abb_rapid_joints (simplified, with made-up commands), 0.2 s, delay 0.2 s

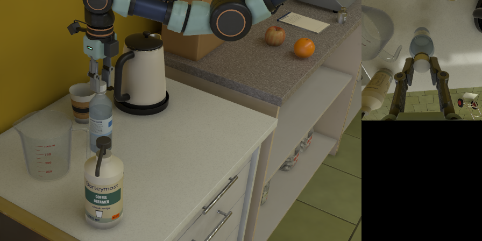R joints -29 47 54 0 -101 -147, 514 287 206, 0 0 -100, -7 -100 0, 28. Torso joints 538. Base. Camera -276 1264 925, 41 -73 -55, -85 -53 7
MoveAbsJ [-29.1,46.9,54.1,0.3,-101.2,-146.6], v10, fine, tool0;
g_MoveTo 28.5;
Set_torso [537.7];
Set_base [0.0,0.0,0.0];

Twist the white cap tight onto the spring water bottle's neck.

MoveAbsJ [-29.0,46.0,54.4,0.3,-100.3,-101.9], v20, fine, tool0;
g_MoveTo 0.0;
Set_base [0.1,0.0,0.0];
